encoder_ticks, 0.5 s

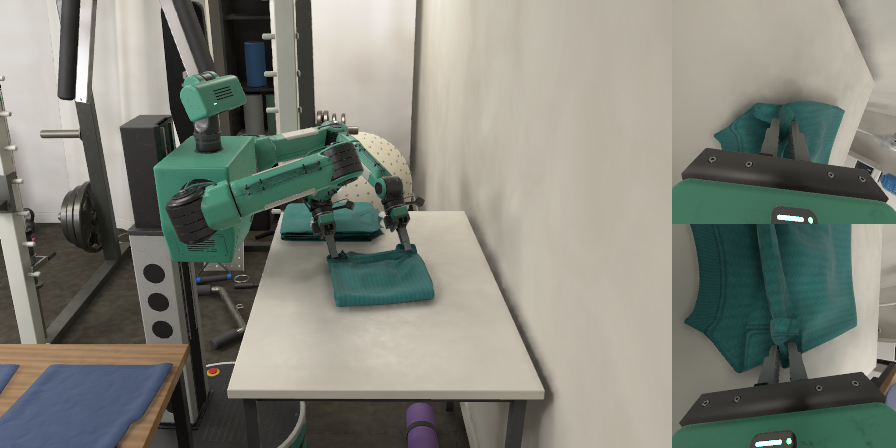R joints 106 -19 -116 100 -81 99 -82, 394 75 836, 29 -59 -76, 15 -75 64, 14. L joints 91 48 -105 106 93 -36 69, 620 119 845, 28 -59 -76, 15 -75 64, 14. Torso joints 534. Base. Camera 563 -1604 1657, -9 92 -39, 100 9 -2
3254,1834,734,3188,1124,3170,1116,14,3083,2596,856,3256,3106,1642,2836,14,534,0,0,2048

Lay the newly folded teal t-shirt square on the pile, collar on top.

3261,1843,738,3197,1126,3173,1115,30,3086,2592,860,3256,3108,1638,2842,30,534,0,0,2048
